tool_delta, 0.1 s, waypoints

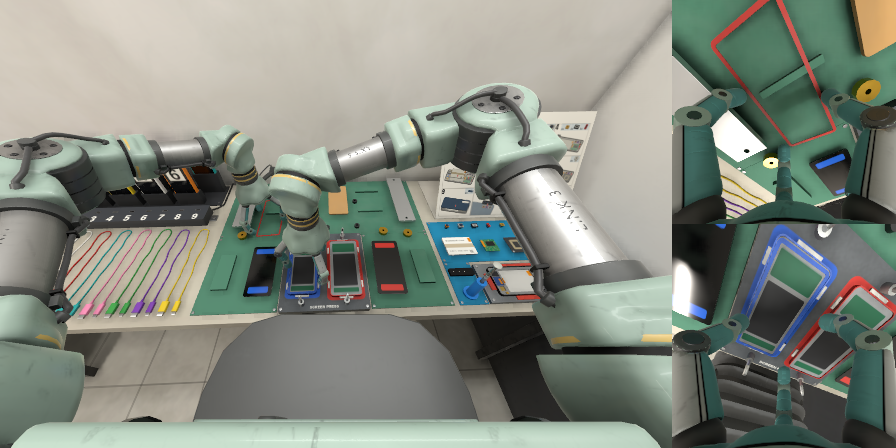R -60 460 287, 0 100 0, 100 0 4, 88, tips 0 -52 147, 45 26 146, -45 26 147. L -216 500 469, 7 100 0, 100 -7 3, 94, tips 0 55 146, 48 -27 147, -48 -27 146. Base. Head 0 48. Camera 517, 0 75 67, 100 0 0

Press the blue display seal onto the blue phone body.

R488503509501500497501t500500500m500500500 L500500501500499500499t500500500i500500500m500500501 B500500500 E502499
